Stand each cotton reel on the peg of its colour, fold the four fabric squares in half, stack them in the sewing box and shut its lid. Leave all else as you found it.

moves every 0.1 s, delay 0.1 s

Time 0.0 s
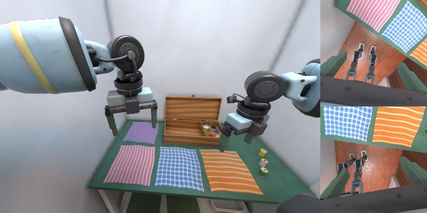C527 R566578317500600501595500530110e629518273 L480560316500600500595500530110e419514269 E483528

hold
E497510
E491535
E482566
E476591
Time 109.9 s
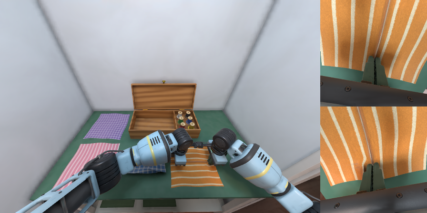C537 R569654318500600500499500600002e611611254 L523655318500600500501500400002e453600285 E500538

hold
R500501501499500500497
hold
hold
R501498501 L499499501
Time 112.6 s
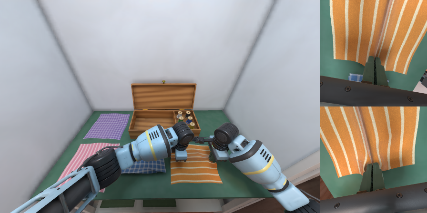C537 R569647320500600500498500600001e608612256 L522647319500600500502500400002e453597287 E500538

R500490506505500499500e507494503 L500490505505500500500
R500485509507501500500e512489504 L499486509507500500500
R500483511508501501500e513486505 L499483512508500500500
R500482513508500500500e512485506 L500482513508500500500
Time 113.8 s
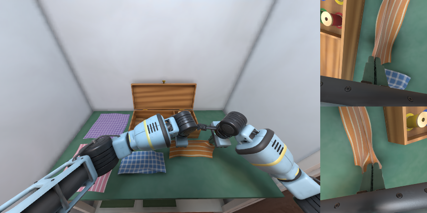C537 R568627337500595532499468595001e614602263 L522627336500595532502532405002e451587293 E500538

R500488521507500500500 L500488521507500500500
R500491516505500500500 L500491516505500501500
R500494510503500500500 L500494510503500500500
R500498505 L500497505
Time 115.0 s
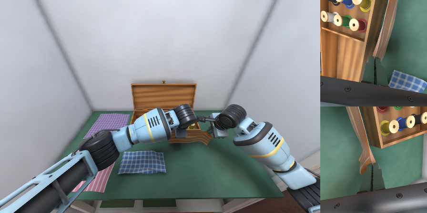C537 R568622346500591540499460591001e612600267 L522622345500591540502540409002e452583295 E500538

hold
hold
hold
hold
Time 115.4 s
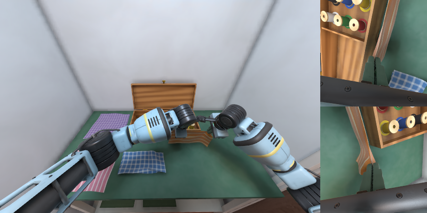C537 R568622346500591540499460591001e612600267 L522622345500592540502540409002e452583295 E500538

hold
hold
hold
hold
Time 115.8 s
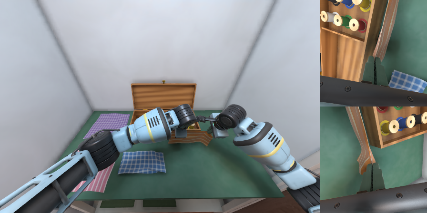C537 R568622346500591540499460591001e612600267 L522622345500592540502540409002e452583295 E500538

hold
hold
R500503496501500500500 L500503496501500501500e498499501
R500506492 L500506492e497502499
R500509488501500500500 L500509489501500500500e496507497
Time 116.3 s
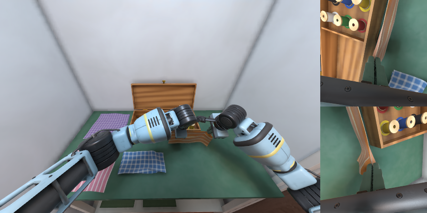C537 R568623344500591541499459591001e613601265 L522623344499591541501541409002e451584295 E500538

R500510486502500500500 L500511486501500500500
R500512485 L499512485501500501500
R501511485502500500500 L500510485502500501500
R500511484 L500511485502500500500
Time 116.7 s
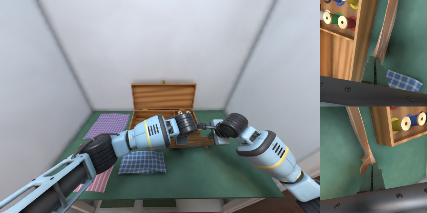C537 R568627339500590543499457590001e616603258 L522627338499590543501543410002e450588293 E500538

R500511484502500500500 L500511484502500500500
R500510485503500500500 L500510485503500500500
R500509485 L500510485
R500507488502500500500 L500507488502500500500
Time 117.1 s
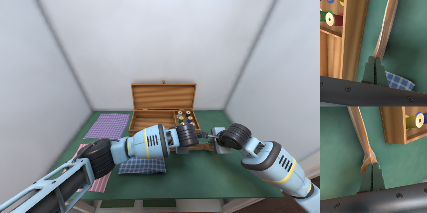C537 R568632332500589546499454589001e619605253 L522631332499589546501546411002e448591292 E500538

R500504493 L499505493
R501503496 L500503497
hold
R500500500 L500500500
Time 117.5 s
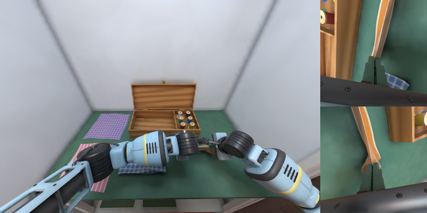C537 R569634329500588547499453588001e621605249 L522634328499588547501547412002e448594290 E500538

hold
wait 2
Re498503499
Re491511496
Re484519493
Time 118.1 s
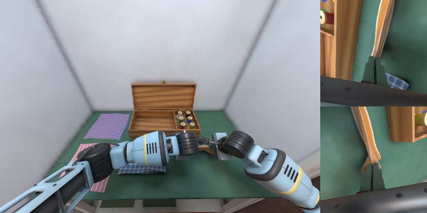C537 R568634329500588547499453588001e619607248 L522634328499588547501547412002e448593290 E500538

Re480522492
Re478522492
Re476521492
Re482514495
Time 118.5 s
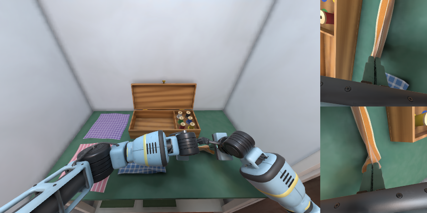C537 R568634329499588547499453588001e609616244 L522634328499588547501547412002e448593290 E500538

hold
hold
hold
R500500500 L500500499
R500503497502500500500 L500503496501500500500
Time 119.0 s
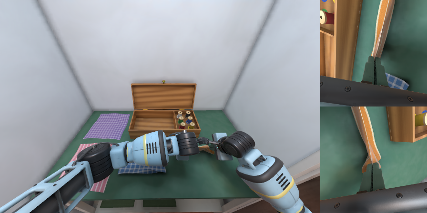C537 R568634329500588547499453588001e607618244 L522634328499588547501547412002e448593290 E500538

R500506492503500500500 L500506492503500500500
R500508488503500500500 L500509489504500500500
R500510487504500500500 L500510486504500500500
R500512486504500500500 L500511486504500500500
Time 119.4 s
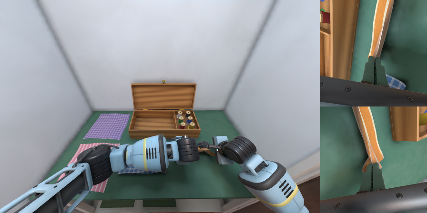C537 R568637325500586551499449586001e609619236 L522637324499586551501551414002e447597289 E500538

R500512485505500500500 L500512486504500500500
R500512486505500500500 L500512486504500500500
R500512486504500500500 L500512486505500500500
R500512486504500500500 L500513486505500500500
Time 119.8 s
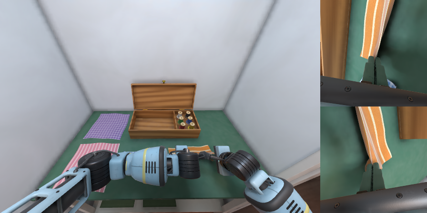C537 R568642319500582557499443582001e612619225 L522642318499583556501556417002e447601286 E500538

R500512487505500500500e501500474 L500513486505500500500
R500512487505500500500e500500474 L500512487505500500500
R500512487504500500500e500499476 L500512487504500500500
R500510490503500500500 L500509490503500500500
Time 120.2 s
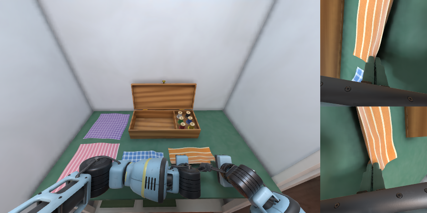C537 R568647313500579562499438579001e612619217 L523647313499579562501562421002e447604283 E500538

R500506494503500500500 L500506494502500500500
R500503497
hold
L500500500
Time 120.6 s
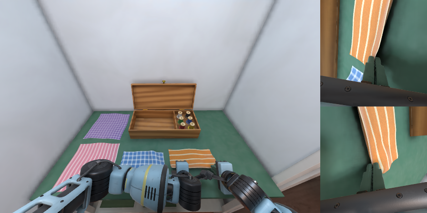C537 R569650310500576565499435576001e612618211 L523650310499577564501564423002e447605282 E500538

hold
R500500500500500500519 L500500500500500500518
hold
L500500500
hold
